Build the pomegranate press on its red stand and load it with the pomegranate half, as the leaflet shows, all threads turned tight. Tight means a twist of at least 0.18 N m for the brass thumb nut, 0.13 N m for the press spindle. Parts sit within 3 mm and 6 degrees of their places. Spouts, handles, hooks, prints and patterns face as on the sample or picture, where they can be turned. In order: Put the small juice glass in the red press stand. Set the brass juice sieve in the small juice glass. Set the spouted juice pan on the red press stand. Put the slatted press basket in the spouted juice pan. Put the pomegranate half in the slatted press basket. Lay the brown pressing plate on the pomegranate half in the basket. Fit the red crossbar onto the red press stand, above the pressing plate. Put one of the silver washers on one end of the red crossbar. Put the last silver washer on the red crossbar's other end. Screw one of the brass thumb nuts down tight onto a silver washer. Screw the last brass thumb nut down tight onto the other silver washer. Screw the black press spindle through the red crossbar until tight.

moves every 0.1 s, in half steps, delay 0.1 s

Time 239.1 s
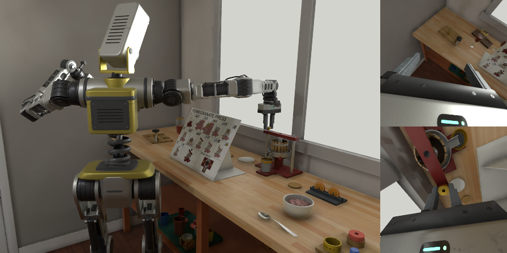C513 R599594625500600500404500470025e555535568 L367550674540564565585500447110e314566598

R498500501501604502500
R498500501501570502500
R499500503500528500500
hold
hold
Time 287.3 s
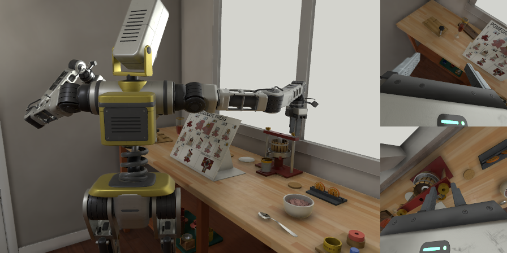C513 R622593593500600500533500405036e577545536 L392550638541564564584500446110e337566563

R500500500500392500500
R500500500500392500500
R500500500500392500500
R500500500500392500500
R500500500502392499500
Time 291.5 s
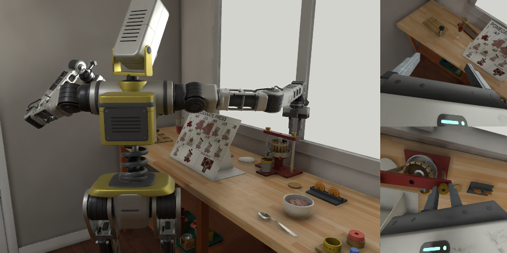C513 R622593593500600500577500436026e577545536 L392550638541564564584500446110e337566563

R500500500500608500500
R500500500501608502500
R500500500501608502500
R500500500501608502500
R500500500501608502500
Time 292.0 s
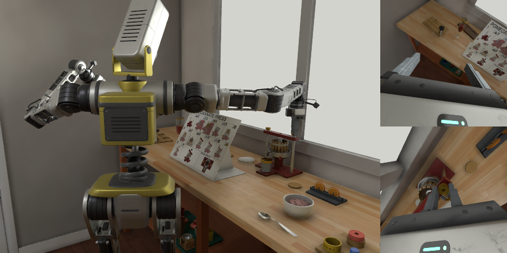C513 R622593593500600500485500401026e577545536 L392550638541564564584500446110e337566563

R500500500500608500500
R500500500500608500500
R500500500501608502500
R500500500500608500500
R500500500500608500500
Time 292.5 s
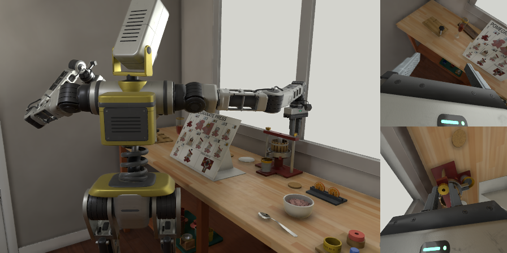C513 R622593593500600500408500461026e577545536 L392550638541564564584500446110e337566563

R500500500501606502500
R500500500500572500500
R500500500500528500500
hold
hold
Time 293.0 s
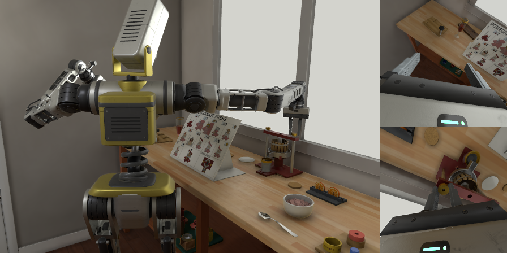C513 R622593593500600500406500533026e577545536 L392550638541564564584500446110e337566563

R500500500500500500510
hold
hold
hold
R500500500500482500500
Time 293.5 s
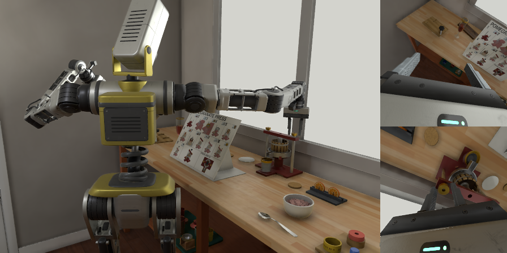C513 R622593592500600500406500533036e577545536 L392550638541564564584500446110e337566563

R500500500500440500500
R500500500500406500500
R500500500500394500500
R500500500500392500500
R500500500500392500500
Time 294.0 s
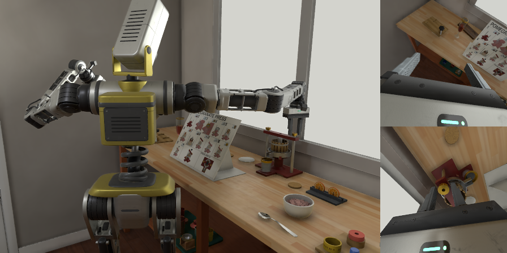C513 R622593593500600500407500463036e577545536 L392550638541564564584500446110e337566563

R500500500500392500500
R500500500500392500500
R500500500500392500500
R500500500500392500500
R500500500502392499500
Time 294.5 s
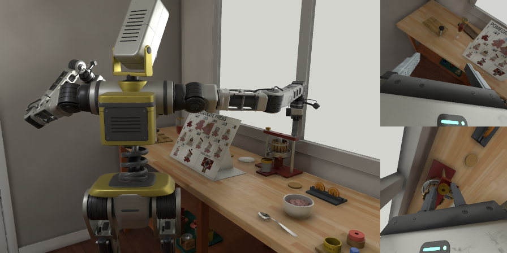C513 R622593592500600500483500401036e577545536 L392550638541564564584500446110e337566563

R500500500502392499500
R500500500500392500500
R500500500500392500500
R500500500500392500500
R500500500500392500500
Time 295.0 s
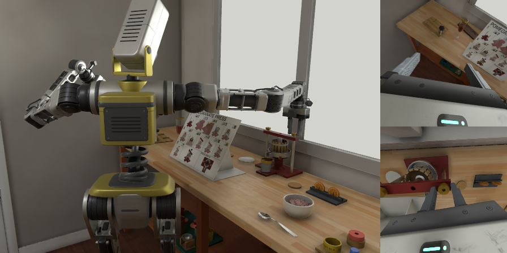C513 R622593592500600500576500435036e577545536 L392550638541564564584500446110e337566563

R500500500502392499500
R500500500502392499500
R500500500500392500500
R500500500500392500500
R500500500500392500500
